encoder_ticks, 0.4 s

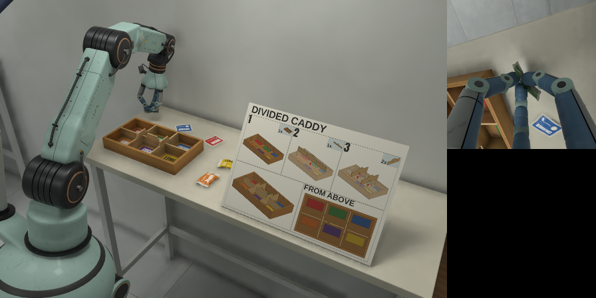R joints -19 32 70 8 75 56, 502 226 902, -19 15 -97, 75 -62 -24, 4, tips 0 -11 146, 9 4 145, -8 4 145. Torso joints 150. Base. Camera -459 -827 1647, 67 50 -55, 60 -80 1
1832,2411,2844,2143,2899,2685,4,0,-11,146,9,4,145,-8,4,145,150,0,0,2048

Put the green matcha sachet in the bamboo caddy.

1832,2307,2967,2087,2842,2712,1,0,-10,145,7,4,145,-7,4,145,150,0,0,2048
